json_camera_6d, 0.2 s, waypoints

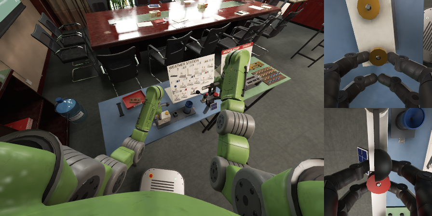R 342 -77 699, 0 57 82, -42 -75 52, 16, tips 18 -15 145, 18 17 145, -18 17 145, -18 -16 145. L -40 61 796, 0 57 82, 23 80 -55, 22, tips 18 19 146, 18 -19 146, -18 -8 143, -18 7 143. Base. Camera 808, 0 -56 -83
{"right": {"position": [0.342, -0.077, 0.699], "rotation": [-0.909, 0.344, -0.236, -0.417, -0.747, 0.518], "gripper": 0.016, "thumb": [0.018, -0.015, 0.145], "index": [0.018, 0.017, 0.145], "middle": [-0.018, 0.017, 0.145], "ring": [-0.018, -0.016, 0.145]}, "left": {"position": [-0.040, 0.061, 0.796], "rotation": [0.974, -0.185, 0.131, 0.226, 0.804, -0.550], "gripper": 0.022, "thumb": [0.018, 0.019, 0.146], "index": [0.018, -0.019, 0.146], "middle": [-0.018, -0.008, 0.143], "ring": [-0.018, 0.007, 0.143]}, "base": [0.000, 0.000, 0.000]}

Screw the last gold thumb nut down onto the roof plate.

{"right": {"position": [0.342, -0.078, 0.698], "rotation": [-0.909, 0.344, -0.236, -0.417, -0.747, 0.518], "gripper": 0.002, "thumb": [0.018, 0.022, 0.120], "index": [0.017, -0.036, 0.098], "middle": [-0.019, -0.035, 0.103], "ring": [-0.019, 0.035, 0.100]}, "left": {"position": [-0.039, 0.054, 0.801], "rotation": [0.962, 0.225, -0.155, -0.274, 0.793, -0.544], "gripper": 0.006, "thumb": [0.018, 0.007, 0.143], "index": [0.018, -0.003, 0.141], "middle": [-0.018, -0.004, 0.142], "ring": [-0.018, 0.003, 0.142]}, "base": [0.000, 0.000, 0.000]}
